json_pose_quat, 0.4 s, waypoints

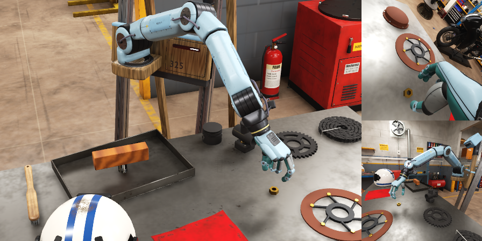R 607 671 82, 0 0 -100, 26 97 0, 56, tips 15 12 124, 24 82 126, 6 83 125, -10 41 66, -21 40 59. Camera 1825 953 998, -77 -38 -52, -44 90 -1
{"arm": {"position": [0.607, 0.671, 0.082], "rotation": [0.001, 0.130, 0.992, -0.001], "gripper": 0.056, "thumb": [0.015, 0.012, 0.124], "index": [0.024, 0.082, 0.126], "middle": [0.006, 0.083, 0.125], "ring": [-0.010, 0.041, 0.066], "little": [-0.021, 0.040, 0.059]}}

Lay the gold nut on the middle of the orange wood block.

{"arm": {"gripper": 0.066, "thumb": [0.015, -0.011, 0.124], "index": [0.017, 0.104, 0.125], "middle": [0.006, 0.045, 0.083], "ring": [-0.010, 0.041, 0.065]}}
